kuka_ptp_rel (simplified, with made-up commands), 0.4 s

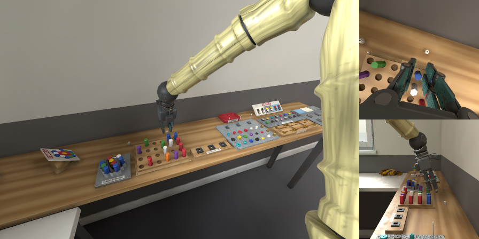R joints 147 15 31 112 -54 -38 50, 727 -58 96, 29 5 -95, 14 -99 -1, 26. Torso joints 462. Camera 138 -18 512, 83 -16 -53, -19 -98 0

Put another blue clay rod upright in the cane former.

PTP_REL {A1 -0.19, A2 0.52, A3 -0.28, A4 -0.32, A5 -0.08, A6 -0.16, A7 -0.67}
